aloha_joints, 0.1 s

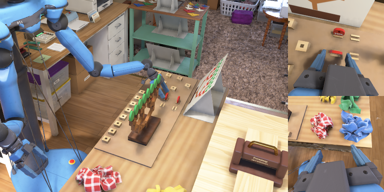R joints 55 0 130 39 -109 -50, 389 -428 167, 61 16 -78, 26 -97 0, 94. L joints 30 25 75 19 -68 -33, 650 471 54, 60 0 -80, 0 -100 0, 65. Torso joints 665. Base. Camera 1136 -1088 1204, -30 75 -59, 92 39 3
[0.530, 0.436, 1.307, 0.332, -1.188, -0.571, 0.69, 0.962, -0.004, 2.270, 0.677, -1.911, -0.872, 1.00, 0.665, 0.000, 0.000, 0.000]

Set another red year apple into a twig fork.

[0.523, 0.457, 1.222, 0.340, -1.123, -0.576, 0.69, 0.962, -0.004, 2.270, 0.677, -1.911, -0.873, 1.00, 0.665, 0.000, 0.000, 0.000]
